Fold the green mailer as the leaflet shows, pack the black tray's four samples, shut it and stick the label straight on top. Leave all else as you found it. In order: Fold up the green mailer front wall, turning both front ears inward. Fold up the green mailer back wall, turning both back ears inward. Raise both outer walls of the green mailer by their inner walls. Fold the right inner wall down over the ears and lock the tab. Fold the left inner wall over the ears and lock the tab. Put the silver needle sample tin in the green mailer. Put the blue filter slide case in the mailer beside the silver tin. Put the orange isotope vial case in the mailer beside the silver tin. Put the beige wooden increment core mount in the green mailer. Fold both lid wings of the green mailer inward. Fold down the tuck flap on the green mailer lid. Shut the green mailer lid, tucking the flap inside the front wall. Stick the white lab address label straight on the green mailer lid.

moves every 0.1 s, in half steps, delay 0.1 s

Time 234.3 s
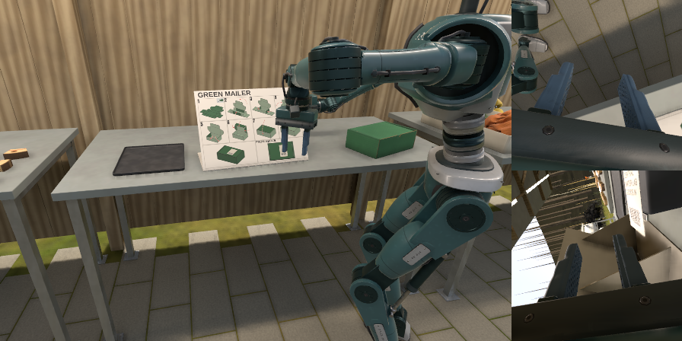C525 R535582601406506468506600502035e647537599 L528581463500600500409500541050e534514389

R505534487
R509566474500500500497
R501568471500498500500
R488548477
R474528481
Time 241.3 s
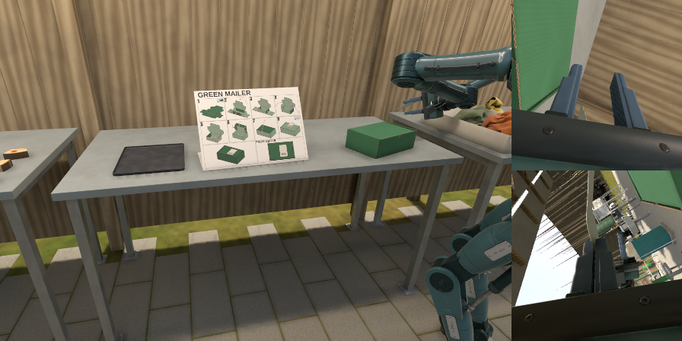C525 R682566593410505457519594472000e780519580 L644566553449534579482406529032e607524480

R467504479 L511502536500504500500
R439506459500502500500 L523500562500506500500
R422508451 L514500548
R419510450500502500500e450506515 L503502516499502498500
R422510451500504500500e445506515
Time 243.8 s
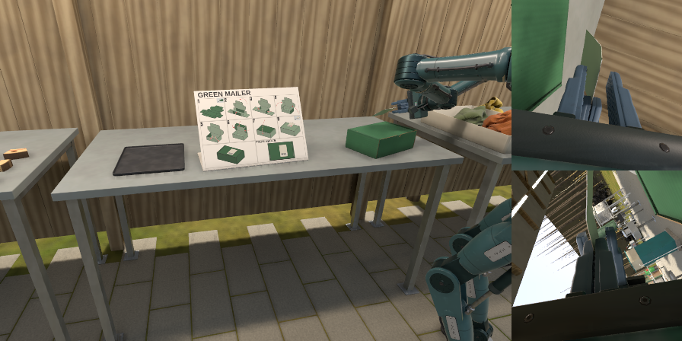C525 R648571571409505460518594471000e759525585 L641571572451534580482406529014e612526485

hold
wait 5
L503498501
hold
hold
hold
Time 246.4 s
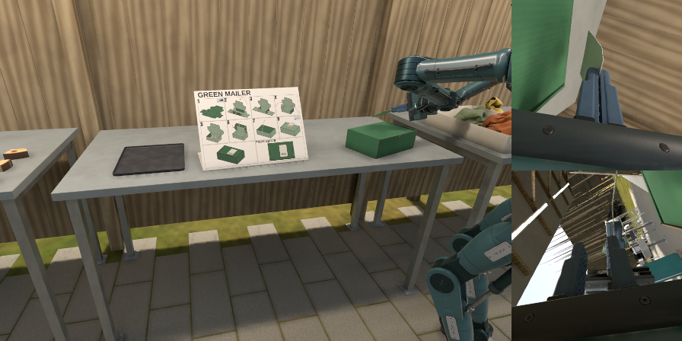C525 R660567580402497478502597477027e773525582 L642574572451534580482406529000e613527485

R523470542528560534504
R520470541526562530500
R521472543521566524503
R517482539506564499500
R510492533489560479500e508524488
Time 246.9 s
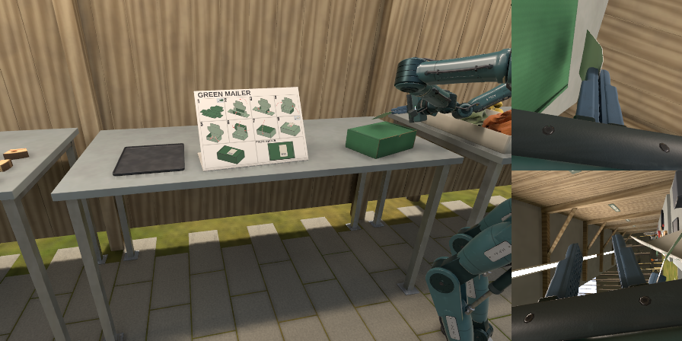C525 R667559592412474539475596508034e782538576 L642575572451534580482406529000e613528485

R508496529479558472504
R509502526476558469500
R507504525472556466505
R502512521464546463500
R493520514452532460507
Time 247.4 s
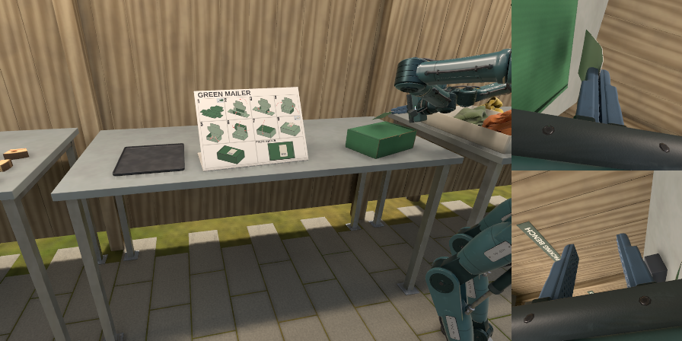C525 R669559599441513580505599487043e773543577 L642575572451534580482406529000e613528485

R483528505439514461500e449502513
R474532496432498464507e456514504
R473536492427492466500e453504507
R471534489422492466507e440488513
R472530486421492464500
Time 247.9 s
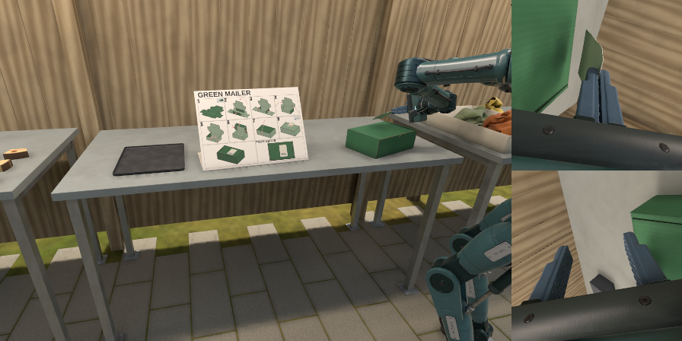C525 R662568599458576550536565433064e758543581 L642575572451534580482406529000e613528485

R472528481422490466506
R474522481425492467500
R477518482428492470500
R485512487452494479500
hold
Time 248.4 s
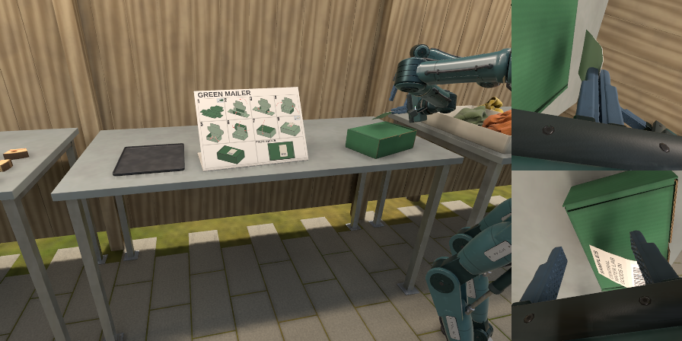C525 R655573594482598490552501415070e736539581 L642575572451534580482406529000e613528485

hold
R503500501500502500500
hold
R493504499502500499486 L497508499
R479514492505500496500 L495528493500498500500
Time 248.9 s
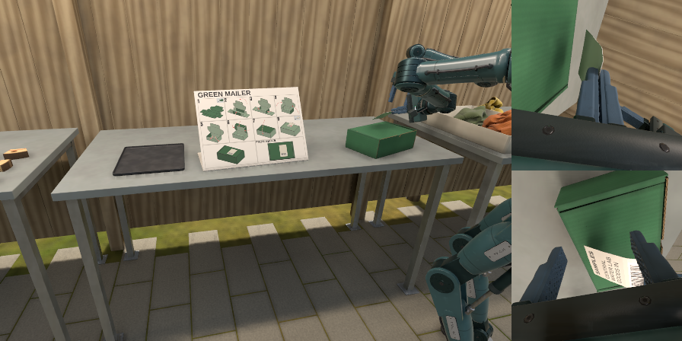C525 R655573594483598489552500415064e735538581 L642575572451534580482406529000e613528485

R467522484505500491478 L493544490500496500500
R462522484505498491500 L497548488500496500500e509526500
R462522484507498491481 L502546488e509524500
R462524484507500491500 L506542489e509522500
R462524482505500491481 L507538491
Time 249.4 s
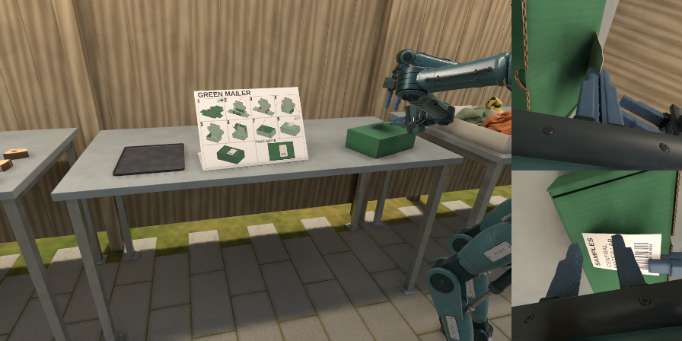C525 R645579590491599494553500415028e723538577 L641588569449534579482406529000e615535485

R462522482505498491500 L507532491
R464522483507498491481 L505524491
R464522483507500491500
R468526488506500493500
R483534492 L500500500
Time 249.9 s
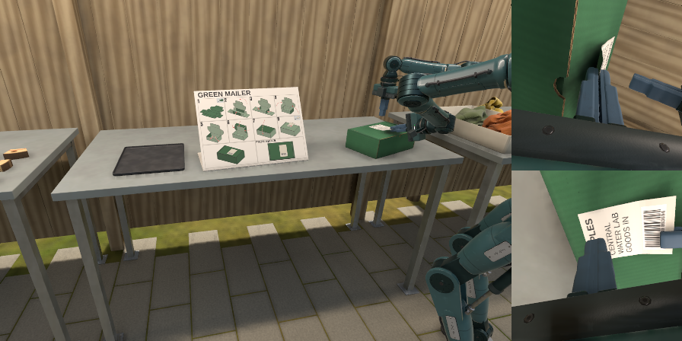C525 R635586585500600499553500415000e709537571 L642593567449534579482406529000e616539485

R497540499
R500542500
R500538500
R500532500
R500522500
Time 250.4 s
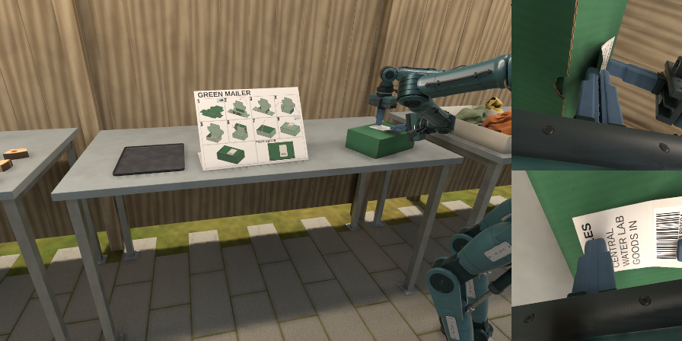C525 R635596585500600500553500415000e709541569 L642593567449534579482406529000e616539485

R500514500
R500516500
hold
hold
L500500500500500500512
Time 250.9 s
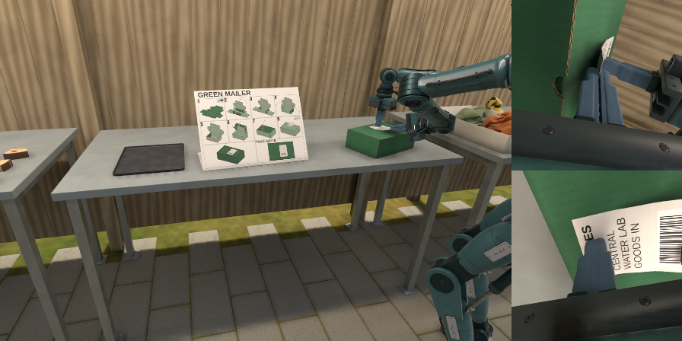C525 R635596585500600500553500415000e708542568 L642593567449534579482406529000e616539485

L500498500
hold
L498498501
L506498489
L514498477
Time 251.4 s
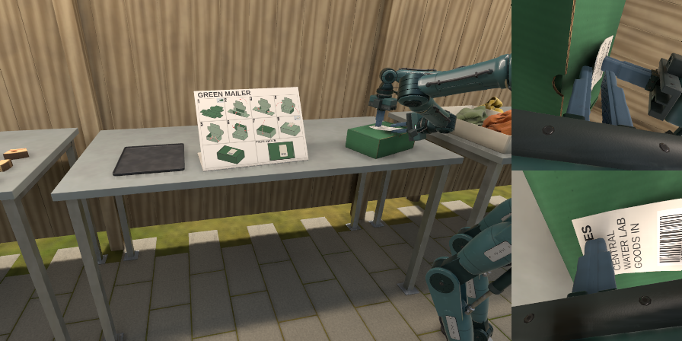C525 R635596585500600500553500415000e708542568 L643592566449534579482406529012e616539485

L519498472
R502512499 L513496470497502499514
R502500499 L479490461489514496500e453464466
R504488494 L444482450482530493521e412424427
R519486468 L429478441479536492500e404408400
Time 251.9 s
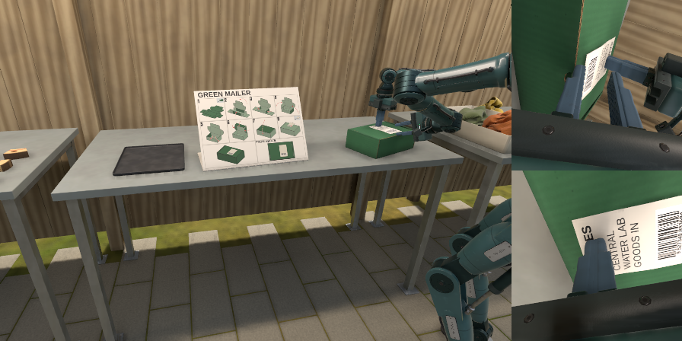C525 R635595585500600500553500415000e709542569 L640589556459541582483409538034e606532476

R533492446 L430476439479538492516e419404389
R528510459 L433476440478538490500e437418375
R511522486 L437478445478534490500e454436374
R499518498 L461486465489522494500e478464420
R500512500 L488496488
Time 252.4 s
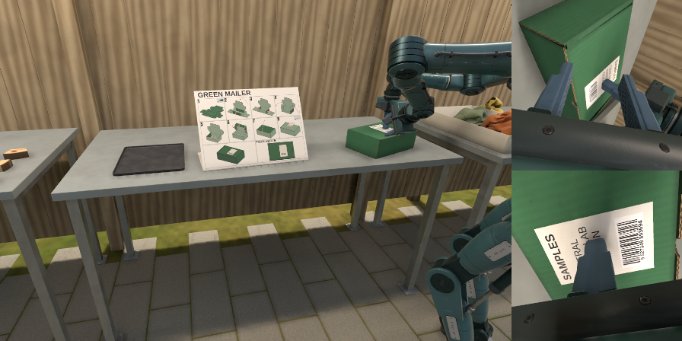C525 R640596577500600500553500415000e715546571 L623583541488557581492418556050e590512447

hold
R500510500
R500498500
R502486495
R520484470
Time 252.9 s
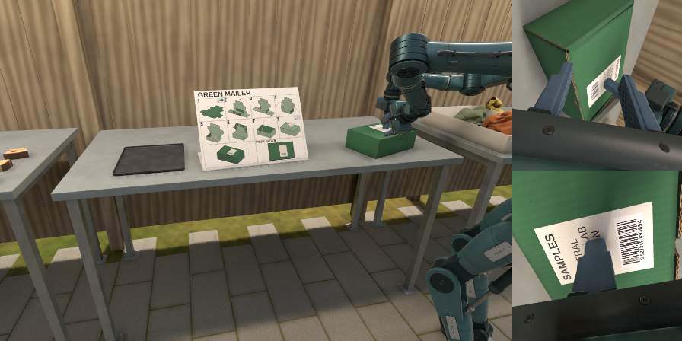C525 R640595577500600500553500415000e716546571 L623584541489557581492418557050e590512446

R533492446
R526510458
R509522485e509506500
R502520499
R501510502
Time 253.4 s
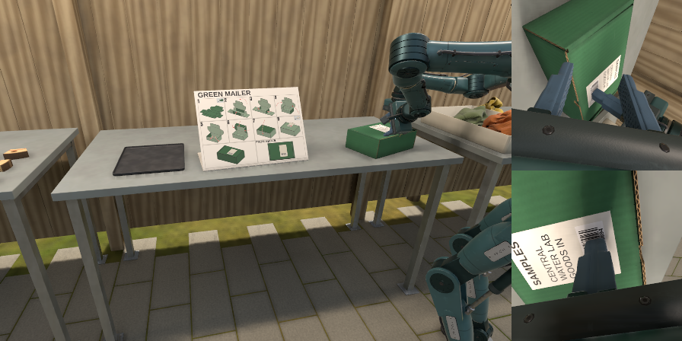C525 R645597569500600500553500415000e721548572 L623583541489557581492418556050e590512446

hold
R501506502499500498510
R501488502499500498508
R501468502500500500511
R507452506500502500500
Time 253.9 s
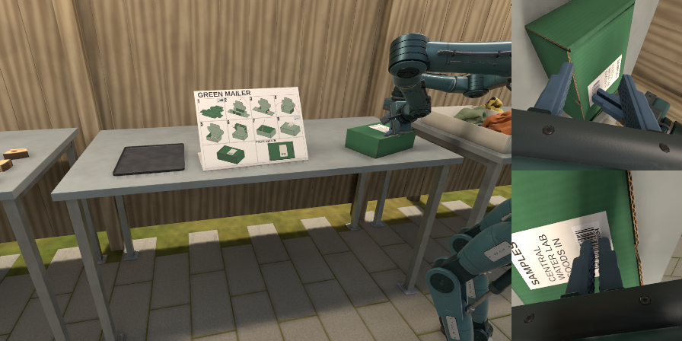C525 R645594569500600500553500415010e720547572 L623584541489557581492418557050e590512446

R518452512500504500517
R537460525500512500500
R555466535500518500520
R565470539500520500500
R568470540500522500520e566472530
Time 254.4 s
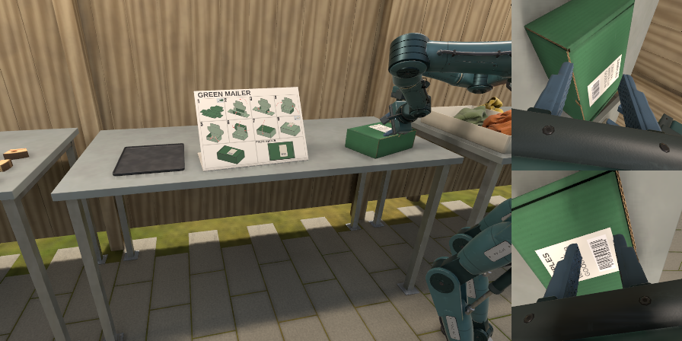C525 R657583576500600500542500409042e731544578 L623583541489557581492418556050e590512446

R568470542500522500500e567466530
R568470542500522500520e566474522
R568470542497522499500e567466519
R563472540497520499500e563466514
R538484523500512500500
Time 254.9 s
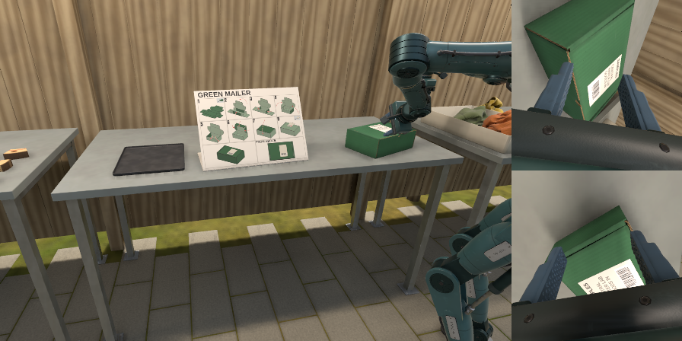C525 R676575588500600500523500403070e750535584 L623583541489557581492418556050e590512446

R511496506
R498500501
R498500501
hold
hold
L482468479500500500505e494478461
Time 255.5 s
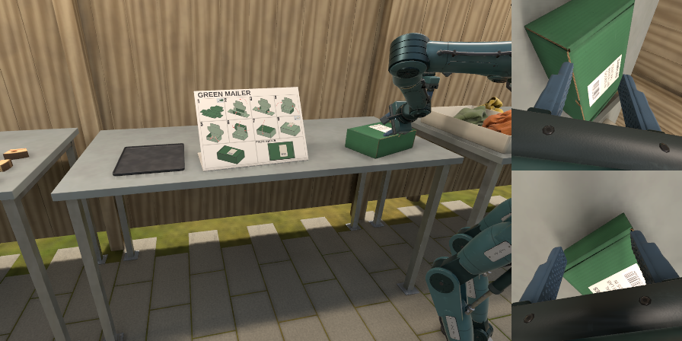C525 R677574589500600500521500402070e751535584 L623583541489557581492418557050e590512446

L463438459500500500510e492462421
L457426451e495458404
L461432456e502466410
L476458475e503478446
L492488492e501492482
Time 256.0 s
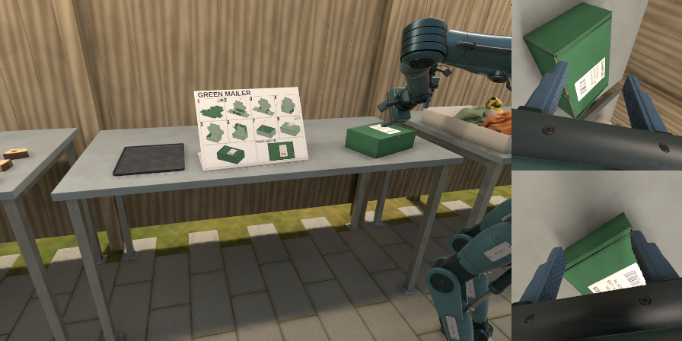C525 R677574588500600500521500402070e751534584 L614568531488557581492418556060e589503426

L500500500e500498500
L500502500e500502500
Le500502500
hold
hold
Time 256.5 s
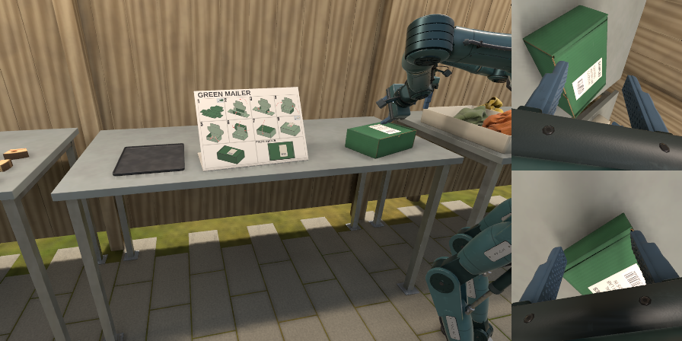C525 R677574589500600500521500402070e751534584 L614567531489557581492418557060e589503426

hold
hold
hold
hold
hold
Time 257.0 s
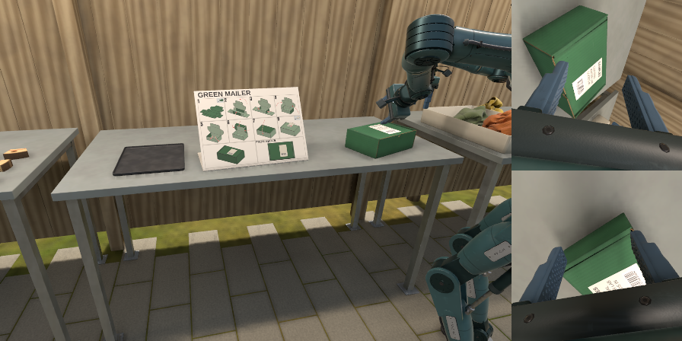C525 R677574589500600500521500402070e751534584 L614567531489557581492418557060e589503426

hold
hold
hold
hold
hold
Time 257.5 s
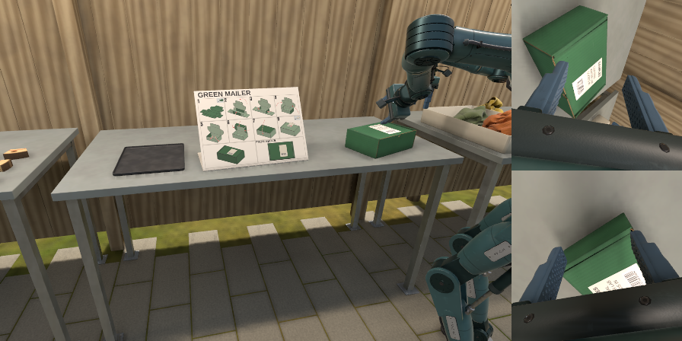C525 R677574589500600500521500402070e751534584 L614567531489557581492418557060e589503426

done
